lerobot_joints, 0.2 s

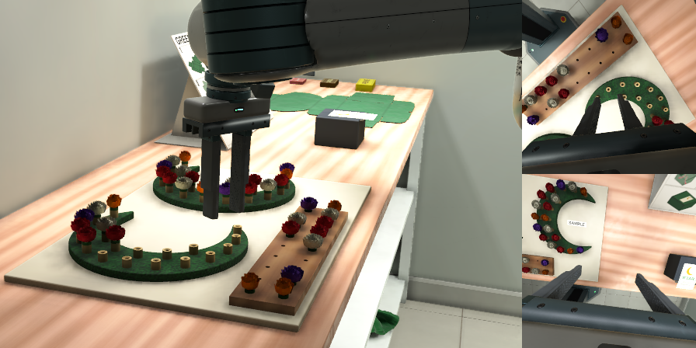R joints 111 56 -104 119 -79 88 -119, 516 -300 1103, 0 0 -100, 0 -100 0, 128. L joints 84 46 -94 118 -98 84 43, 530 217 954, 1 0 -100, 50 87 1, 40. Torso joints 771. Base. Camera 178 1230 1317, 27 -92 -28, -96 -29 4
{"right_j1.pos": 110.5, "right_j2.pos": 56.4, "right_j3.pos": -103.9, "right_j4.pos": 118.9, "right_j5.pos": -78.6, "right_j6.pos": 87.6, "right_j7.pos": -119.0, "right_grip.pos": 100, "left_j1.pos": 84.1, "left_j2.pos": 46.0, "left_j3.pos": -94.1, "left_j4.pos": 117.6, "left_j5.pos": -98.3, "left_j6.pos": 84.4, "left_j7.pos": 42.5, "left_grip.pos": 31, "t1.pos": 771.0, "forward.pos": 0.0, "left.pos": 0.0, "turn_left.pos": 0.0}

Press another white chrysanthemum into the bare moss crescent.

{"right_j1.pos": 110.6, "right_j2.pos": 56.4, "right_j3.pos": -103.9, "right_j4.pos": 118.9, "right_j5.pos": -78.7, "right_j6.pos": 87.6, "right_j7.pos": -119.0, "right_grip.pos": 100, "left_j1.pos": 83.3, "left_j2.pos": 45.2, "left_j3.pos": -94.7, "left_j4.pos": 127.8, "left_j5.pos": -99.8, "left_j6.pos": 85.5, "left_j7.pos": 44.5, "left_grip.pos": 31, "t1.pos": 770.8, "forward.pos": -0.1, "left.pos": 0.0, "turn_left.pos": 0.0}
